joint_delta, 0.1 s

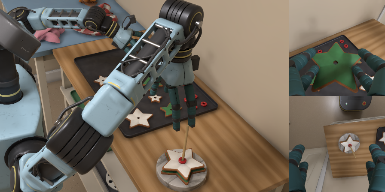R joints -17 145 50 75 140 -115 -60, 398 -257 370, 0 0 -100, 0 100 0, 112, tips 19 -66 131, 19 66 131, -19 66 131, -19 -66 131. L joints 125 80 -107 122 -96 46 -67, 542 237 206, 76 -37 -53, -44 -90 0, 75, tips 19 45 131, 19 -46 131, -19 -43 132, -19 37 131. Torso joints 553. Base. Camera 73 -852 912, 31 73 -61, 93 -37 4

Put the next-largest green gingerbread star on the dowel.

R500501500498500499500500 L509391510532428512666500t500500500i500500500m500513500r500485498 B500500500
